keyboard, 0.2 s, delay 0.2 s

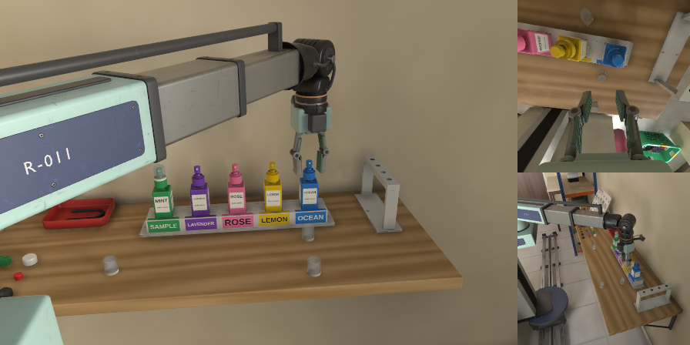R 98 361 847, 0 100 0, 97 0 26, 40. Camera 530, -1 40 92, 100 3 0

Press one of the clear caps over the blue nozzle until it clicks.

> a1 f31 s3 z3
